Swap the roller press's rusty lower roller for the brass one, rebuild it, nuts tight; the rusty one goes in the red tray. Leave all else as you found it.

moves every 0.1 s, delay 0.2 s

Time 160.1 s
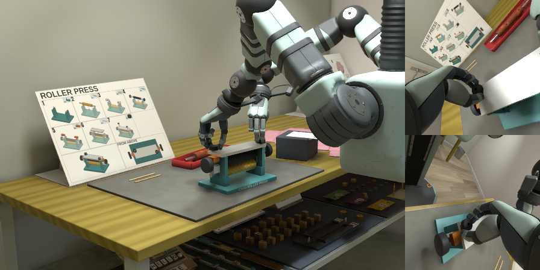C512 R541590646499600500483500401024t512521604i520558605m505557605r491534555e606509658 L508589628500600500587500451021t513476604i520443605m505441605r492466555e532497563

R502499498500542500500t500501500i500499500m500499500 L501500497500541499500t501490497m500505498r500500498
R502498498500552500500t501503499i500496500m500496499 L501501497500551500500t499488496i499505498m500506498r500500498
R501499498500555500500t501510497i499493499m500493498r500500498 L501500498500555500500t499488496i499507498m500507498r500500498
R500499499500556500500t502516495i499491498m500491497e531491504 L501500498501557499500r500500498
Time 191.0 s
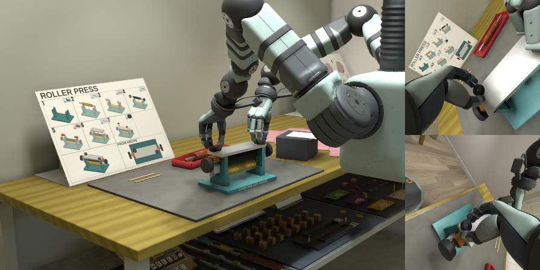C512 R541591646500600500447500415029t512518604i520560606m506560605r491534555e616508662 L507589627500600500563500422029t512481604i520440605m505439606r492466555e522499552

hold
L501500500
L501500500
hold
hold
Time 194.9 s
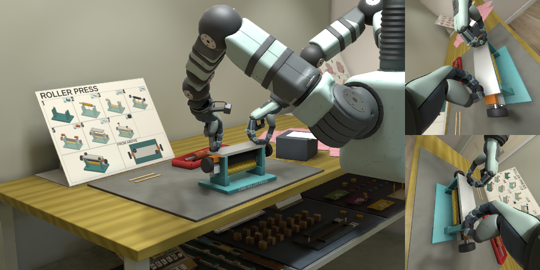C512 R541592645499600499400499504017t511525604i521553605m505555605r491536547e622501658 L507590627500600500464500407016t516475604i519446605m504446605r492464547e510508543

Lt495476490
hold
hold
hold
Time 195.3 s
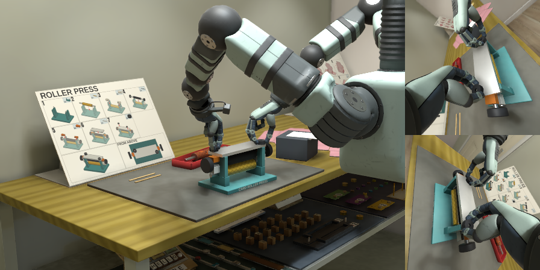C512 R541591645499600500400499504017t512524604i520553606m505555605r491536547e622500657 L507590627500600500464500407016t515475604i519446605m504446605r492464547e510508543

R502500499500509500500
R502500499500518500500
R501500499500521500500t507523491m499488495 Lt495476490m501512494
R502500499499521500500
R502500499500521500500t509522492i498487495
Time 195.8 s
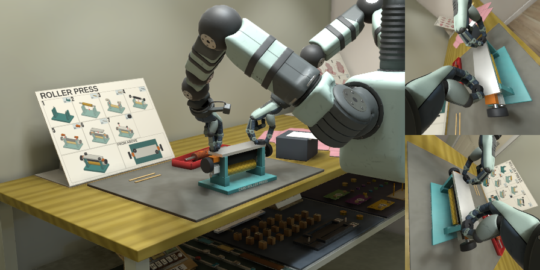C512 R541591645499600500401499517017t510524604i520553606m506555605r491536547e620498655 L507590627500600500464500407016t515475604i519446605m504446605r492464547e510508543

R502500499500520500500
R501499499500498500500 L501499499500500500500t494476490
hold
hold
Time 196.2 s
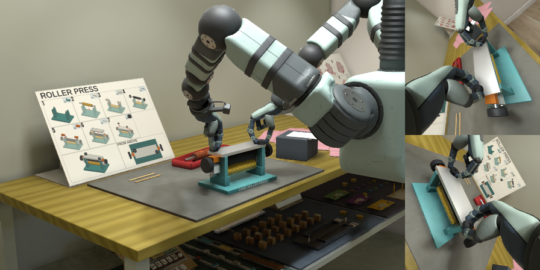C512 R541591645498600499411499545017t511525604i521553605m505556605r491536547e613495647 L507590627500600500464500407017t515475604i520446605m505445605r492464547e510508543

Rt502519493
hold
R502499500500501500500t501522491i497487495m500487494
R502499500500507500500t501523490i497486495m500486493
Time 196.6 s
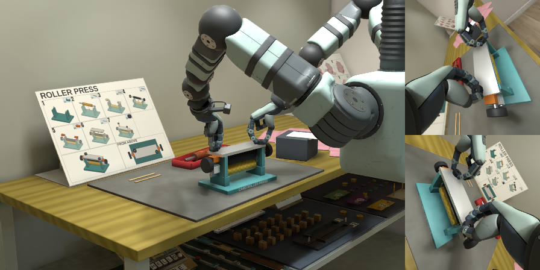C512 R541591645498600499407499537015t516526604i520552605m505555605r491536547e615496649 L507590627500600500464500407017t512475604i520446605m505445605r492464547e510508543

R502499500500515500500
R502499500500520500500t501524490
R502500500500522500500
R502500501500522500500
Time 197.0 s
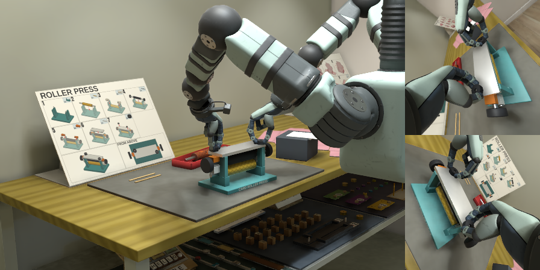C512 R541591645498600499412499547015t515526604i520552605m506556605r491536547e613495646 L507590627500600500464500407017t512475604i520446605m505445605r492464547e510508543

R503500501500521500500t504522491i498487496m499485494
R503500501500515500500
Rt507520492i498490496m498485494
R502500500500497500500 L502499500
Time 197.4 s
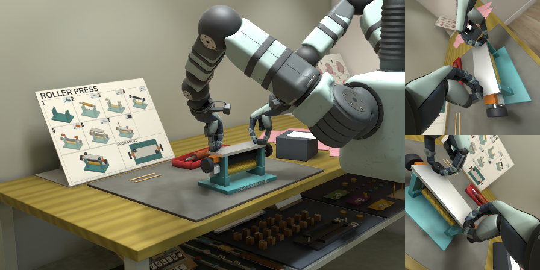C512 R540591645498600499430499571015t511526604i520551605m507557605r491536547e605493637 L507590627500600500464500407017t512475604i520446605m505445605r492464547e510508543

hold
hold
L501499500
hold
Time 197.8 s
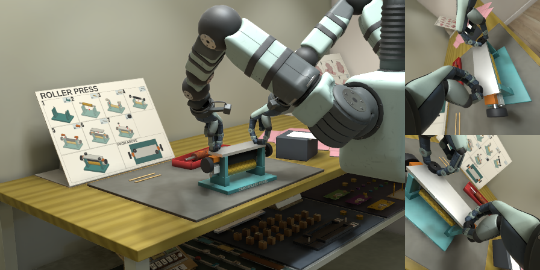C512 R540591645497600500431498572015t511526604i520550605m506557605r491536547e605493636 L507590627500600500464500407017t512475604i520446605m505445605r492464547e510508543

Rt505512496i499495498m500491497 Lt498487495i499506498m500508497
R502499501t500501500i500499500m500499500 Lt500499500i500501500m500501500
Rt500499500i500501500m500501500 Lt500501500i500499500m500499500
hold
R502499500t501500500i500501500m500501500 Lt499500500i500499500m500499500
Ri500501500 Lt499500500i500499500m500499500
Rt500496500i500504500m500504500 Lt499504500i500496500m500496500
Rt501492500i500511500m499507500r500499504 Lt500509500i500492500m500492500r500501504
Rt501492500i499512500r500498505 Lm500494500
Ri499507500r500498506 Lt501504500i500496500m500497500r500501504
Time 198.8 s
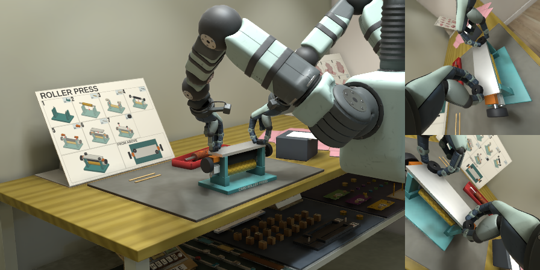C512 R540591645498600500431499572021t511523604i521554605m506560605r491536547e605493636 L507590627500600500464500407023t512478604i520443605m505442605r492464547e510508543

Rt501498500m500500499r500499504 Lr500501504
Rm500498500r500500503 Lr500501504
Rr500500502 L501498500r500501503
hold
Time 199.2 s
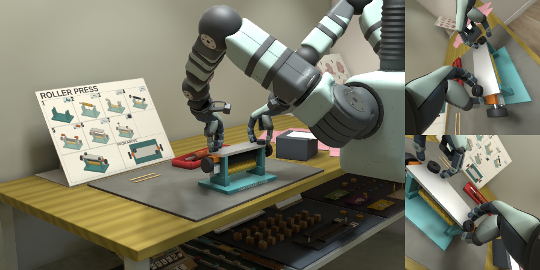C512 R540591645498600500431499572037t512515604i520564605m505565605r491534553e605493636 L507590627500600500464500407036t513485604i520437605m505436606r492465552e510508543

R502498500 L502498500r500500501
L502498499
R501497499 L501496499
R501495499 L501491499
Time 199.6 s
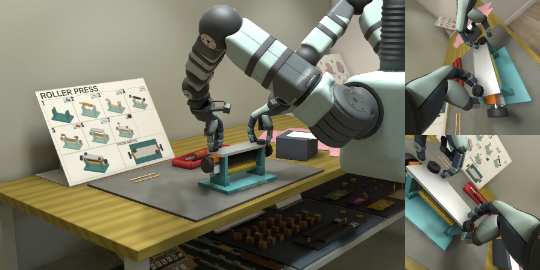C512 R540591645498600500431499572036t512515604i520564605m505563605r491534555e605493636 L507590627500600500464500407036t513485604i520437605m505436606r492466555e510508543

R501490500 L500485497500498500500
R503483501 L498477493500495500500
R508479504 L496474487500491500500
R515477509500501500500 L495478481500486500500
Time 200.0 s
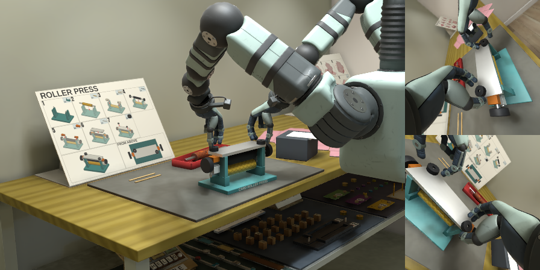C512 R540589645498600500431499572036t512515604i520564605m505563605r491534555e606492636 L507586627500600500465500406036t513485604i520437605m505436606r492466555e511506542

R521478513 L494484478500484500500
R525479517500501499500 L492485477500484500500
R526481518500501498500 L492486478500484500500
R526482518500502499500e532498510 L492486478500484500500
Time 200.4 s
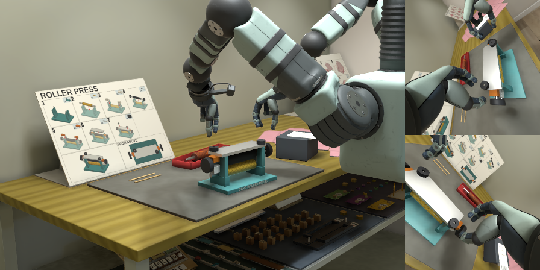C512 R546579648497600500432499573036t512515604i520564605m505563605r491534555e617487637 L504577619500600500483500401036t513485604i520437605m505436606r492466555e515501532

R524484517e531503515 L492486478499484500500
R521486514500501499500e526507518 L493486478499484500500
R516489510e519508515 L494487481500486500500
R510493507e511507511 L495490485500489500500
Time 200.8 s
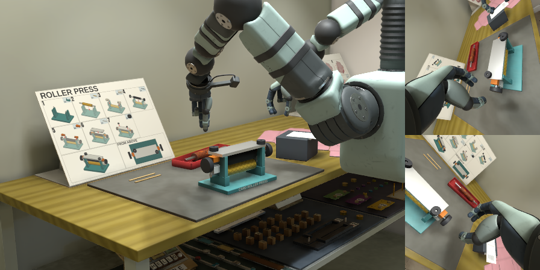C512 R556572656499600499433500574036t512515604i520564605m505563605r491534555e632486641 L500571610500600500507500400036t513485604i520437605m505436606r492466555e518497521

R505496503e505505507 L497494490500493500500
R502498501501501500500e500502504
Re498500501 L500499499
hold
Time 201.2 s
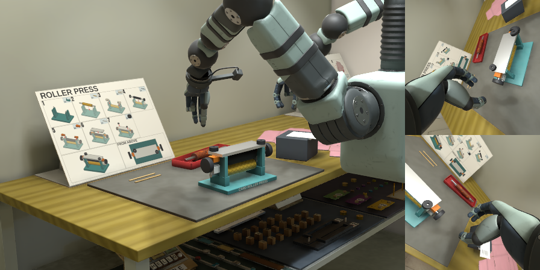C512 R561569659500600499433501575036t512515604i520564605m505563605r491534555e639489646 L498567603501600501524500403036t513485604i520437605m505436606r492466555e522496514

hold
hold
hold
hold
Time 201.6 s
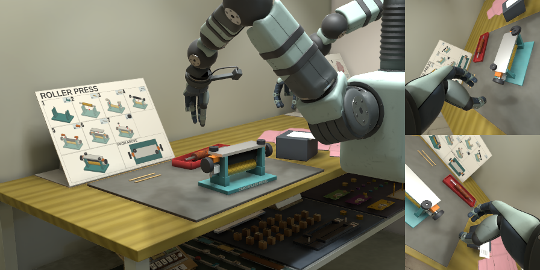C512 R561569660500600500434500575036t512515604i520564605m505563605r491534555e638489646 L498567603501600501524500403036t513485604i520437605m505436606r492466555e522495514

hold
hold
hold
hold
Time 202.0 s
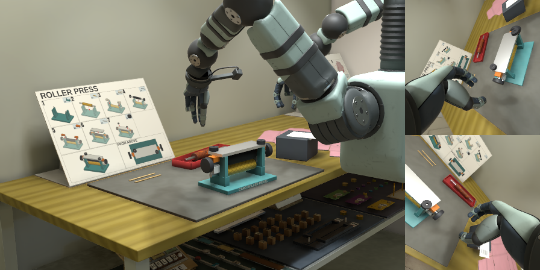C512 R561569660500600500434500575036t512515604i520564605m505563605r491534555e638489646 L498567603501600501524500403036t513485604i520437605m505436606r492466555e522495514

hold
hold
hold
hold
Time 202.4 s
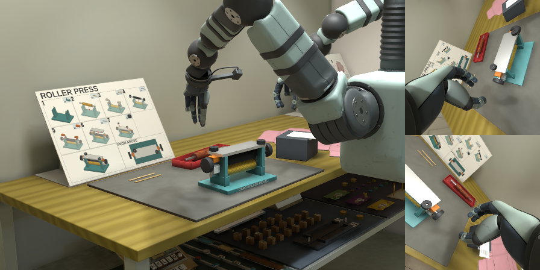C512 R561569660500600500434500575036t512515604i520564605m505563605r491534555e638489646 L498567603501600500524500403036t513485604i520437605m505436606r492466555e522495514

done
